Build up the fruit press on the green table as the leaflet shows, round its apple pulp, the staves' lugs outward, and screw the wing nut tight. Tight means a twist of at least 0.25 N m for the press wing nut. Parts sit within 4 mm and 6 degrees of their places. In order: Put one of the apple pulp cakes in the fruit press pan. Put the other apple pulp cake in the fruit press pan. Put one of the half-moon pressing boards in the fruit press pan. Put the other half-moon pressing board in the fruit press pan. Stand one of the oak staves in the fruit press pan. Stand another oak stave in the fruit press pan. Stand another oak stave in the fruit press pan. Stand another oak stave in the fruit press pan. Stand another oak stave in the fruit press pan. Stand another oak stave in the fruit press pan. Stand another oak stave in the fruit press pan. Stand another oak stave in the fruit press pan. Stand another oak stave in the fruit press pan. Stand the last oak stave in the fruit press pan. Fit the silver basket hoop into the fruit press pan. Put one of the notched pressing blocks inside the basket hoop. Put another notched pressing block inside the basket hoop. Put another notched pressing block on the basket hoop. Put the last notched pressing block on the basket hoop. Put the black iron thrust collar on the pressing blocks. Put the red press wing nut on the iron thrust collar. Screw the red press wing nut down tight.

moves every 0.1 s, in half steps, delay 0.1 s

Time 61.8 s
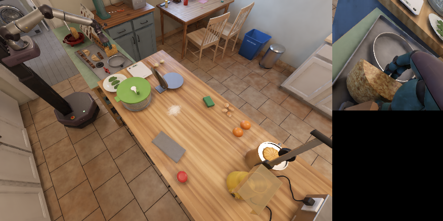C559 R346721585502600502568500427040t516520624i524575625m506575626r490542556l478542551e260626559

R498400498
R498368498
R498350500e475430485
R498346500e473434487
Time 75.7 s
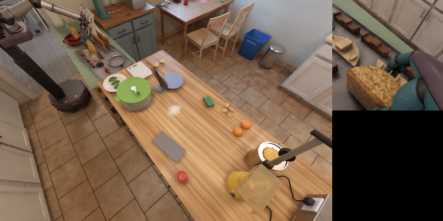C559 R285722603527595485452500412060t515509624i524585625m506584625r490540566l478539559e215625605

Rt500499500i500501500m500495500
Rt500499500m500495500
Rt500503500i500498500m500499500
Rt500511500i500495500m500496499r500500498l501500499
Rt501518498i499492499m500493498r500500497l501500497
Rt501518498i499491500m500491498r500500497
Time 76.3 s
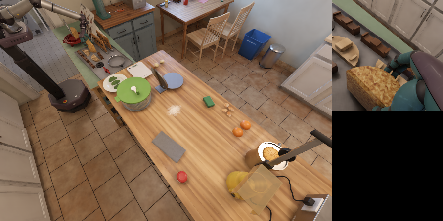C559 R285722603527595485452500412056t515511625i524584626m506580626r490540566l478539559e215625605

Rt501518497i499490499m500489497r500500497l501500497
Rt501518498i500489500m500489498r500500497
Rt501518497i500490499m500489498r500500497l501501498
Rr500500497l500500498
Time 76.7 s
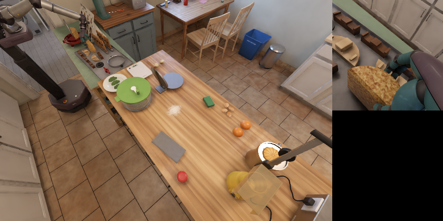C559 R285722603527595485452500412049t515514624i524581626m506576625r490540561l479539555e215626605

hold
Ri499492499m500492498r500501497l500501498
hold
Rt502518497i499490499m499490498
Rr500501499l500501499
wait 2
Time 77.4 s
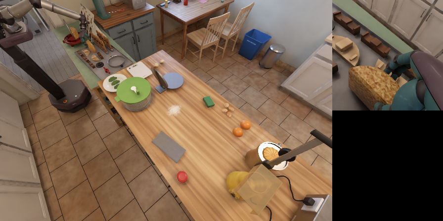C559 R285722603527595485452500412045t514516624i524579625m506574625r490541557l479541551e215626605

Rt503518497m500492498r499501499
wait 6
R496482498
R496464500
R496438500
R494424500
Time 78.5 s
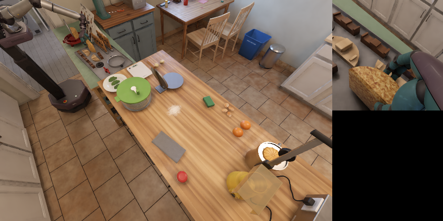C559 R285721603527595485452500412044t515517624i524579625m506573625r490542556l478541551e215624605

R484424499
R472436499500502500500
R452450502
R430462505
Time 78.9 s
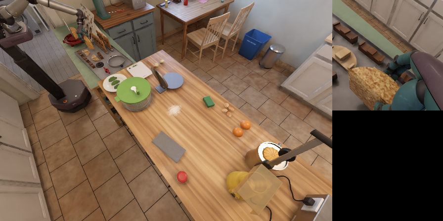C559 R282709603527595485452500412044t515517624i524578625m506573625r490542556l478541551e211613603

R400468508500502500500e456420500
R374468513500504500500
R351468520
R337466524500506500500
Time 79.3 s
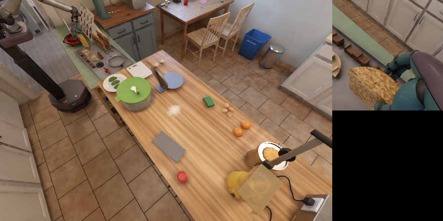C559 R269704604527595485451500413044t515517624i524578625m506573625r490542556l478541551e205603603

R329468531
R327468537500506500500
R328472545
R332476551500506502500
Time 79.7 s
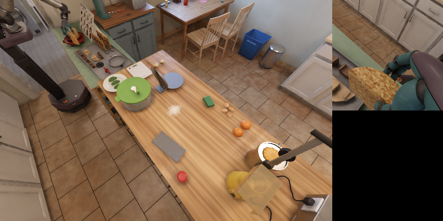C559 R239699610528595484449501414044t515517624i524578625m506573625r490542556l478541551e191586604

R340486560
R352494566500506502500
R377500569
R405504572500506502500
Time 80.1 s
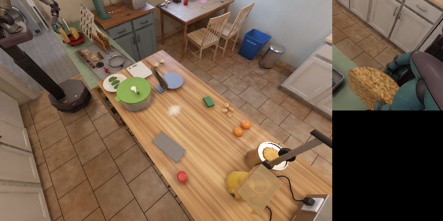C559 R217697619527595484447501415044t515517624i524578625m506573625r490542556l478541551e184581607

R437504571
R465504569500504502500
R493504568500504500500
R515504565500504500500
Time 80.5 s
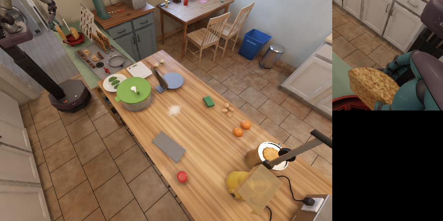C559 R205698631526595483445500417044t515517624i524578625m506573625r490542556l478541551e183583613

R528508557
R534508547
R527506529502502500500
hold
